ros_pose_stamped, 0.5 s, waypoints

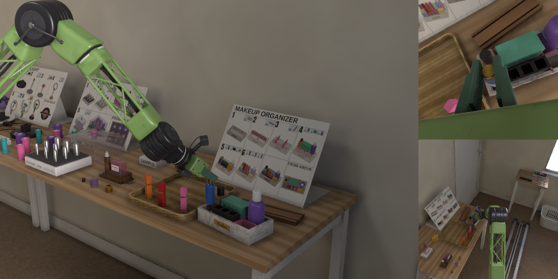R 1037 -11 141, 59 49 -64, 63 -77 0, 17. Base. Camera 1181 -1486 745, -10 95 -31, 99 11 0
pose: {position: {x: 1.0370, y: -0.0113, z: 0.1408}, orientation: {x: -0.852, y: -0.306, z: -0.400, w: 0.142}}
gripper: {position: 0.0173}
base: {forward: 0.0000, left: 0.0000, turn_left: 0.000}

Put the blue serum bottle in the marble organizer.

pose: {position: {x: 1.0362, y: -0.0118, z: 0.1315}, orientation: {x: -0.853, y: -0.305, z: -0.399, w: 0.142}}
gripper: {position: 0.0013}
